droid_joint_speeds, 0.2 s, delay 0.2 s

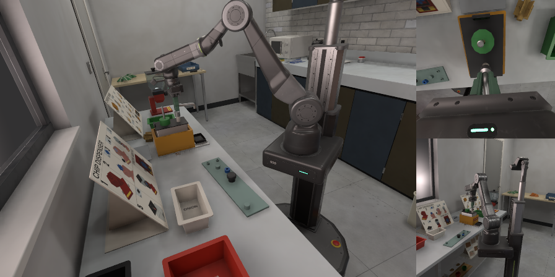R joints 65 43 63 0 74 -36, 254 -561 215, 0 1 -100, -49 -87 -1, 12. Torso joints 481. Base. Camera 923 271 564, -65 -61 -45, -65 75 -9

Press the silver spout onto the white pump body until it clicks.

[0.00, 0.06, 0.03, 0.00, -0.09, -0.01, 1.00, -0.002, 0.000, 0.000, 0.00]
